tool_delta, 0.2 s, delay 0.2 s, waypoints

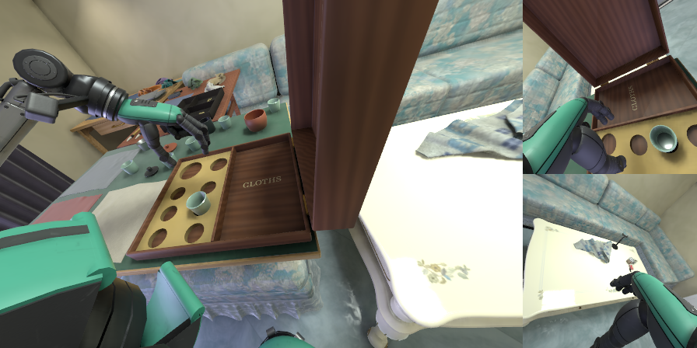R 347 80 -42, 0 100 0, 63 0 77, 96, tips 15 -12 123, 21 106 124, 4 106 125, -13 107 122, -28 104 102. L -223 181 310, -1 100 -1, -94 -1 -33, 62, tips 15 -9 125, 24 -85 126, 6 -85 126, -10 -40 66, -22 -39 60. Base. Head 42 25. Camera 1063, -19 66 72, 96 28 0

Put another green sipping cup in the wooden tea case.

R500500500500500500500 L411471499500500485503t500502500i500499500m500499500r500500500l500500500 B500500500 E499501
